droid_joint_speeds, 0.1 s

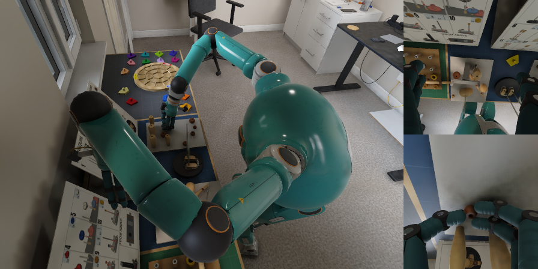R joints 114 71 -94 120 72 -57 -38, 521 -143 15, 31 17 -94, -49 87 0, 8, tips 0 -15 130, 12 13 131, -12 8 131. L joints 144 87 -89 93 -66 105 -31, 499 322 289, 0 0 -100, 36 -93 0, 126, tips 0 75 145, 12 -74 147, -12 -74 147. Torso joints 354. Base. Camera 258 621 822, 7 -68 -73, -99 -14 4

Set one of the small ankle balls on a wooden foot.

[0.05, 0.03, 0.03, 0.02, 0.07, -0.04, -0.03, 1.00, 0.000, 0.000, 0.000, 0.000, 0.000, 0.000, 0.000, 0.000, 0.000, 0.00, 0.00, 0.00, 0.00, 0.00, 0.00, 0.00, 0.00, 0.000, 0.000, 0.000, 0.000, 0.000, 0.000, 0.000, 0.000, 0.000, 0.000, 0.000, 0.000, 0.00]
